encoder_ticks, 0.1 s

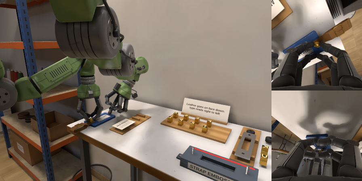R joints -25 23 31 32 159 135 -99, 431 93 22, -50 29 -81, -28 -95 -16, 0, tips 0 0 147, 18 11 109, -18 11 108, -18 -11 109. L joints -19 -20 19 116 114 155 100, 331 111 28, -1 0 -100, -84 54 0, 13, tips 19 15 146, 18 -14 146, -18 -6 143, -18 6 143. Torso joints 723. Base. Camera -103 -476 336, 76 59 -27, 61 -79 -1
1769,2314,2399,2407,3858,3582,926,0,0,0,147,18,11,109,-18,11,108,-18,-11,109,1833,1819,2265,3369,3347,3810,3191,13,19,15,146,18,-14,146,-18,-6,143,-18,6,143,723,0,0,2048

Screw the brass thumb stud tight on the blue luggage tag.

1768,2315,2386,2406,3862,3563,933,0,7,-4,151,18,11,109,-18,11,108,-18,-11,109,1822,1801,2330,3313,3366,3786,2876,0,19,5,143,18,-1,140,-18,1,140,-18,0,141,722,0,0,2048
